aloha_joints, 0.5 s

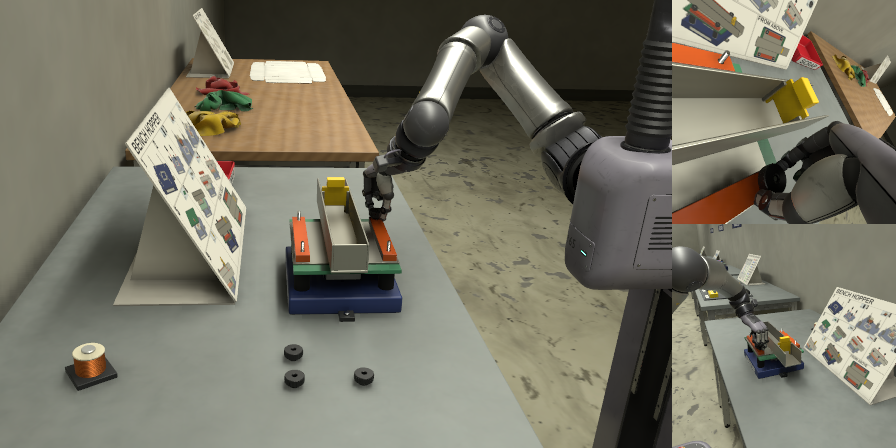R joints 147 39 44 126 -84 -90 131, 417 -168 110, -1 1 -100, 45 -89 -1, 11, tips 13 23 104, 13 55 105, 5 36 61, -9 34 55. Torso joints 633. Base. Camera 612 885 522, -11 -92 -38, -99 10 4
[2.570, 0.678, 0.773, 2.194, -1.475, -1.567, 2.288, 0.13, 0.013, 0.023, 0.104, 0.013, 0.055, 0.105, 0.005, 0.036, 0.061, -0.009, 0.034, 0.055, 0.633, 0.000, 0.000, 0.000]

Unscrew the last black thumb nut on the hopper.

[2.699, 1.261, 0.691, 2.352, -1.690, -1.081, 0.870, 0.00, 0.017, 0.058, 0.086, 0.019, 0.022, 0.087, 0.005, 0.037, 0.056, -0.009, 0.034, 0.051, 0.633, 0.000, 0.000, 0.000]
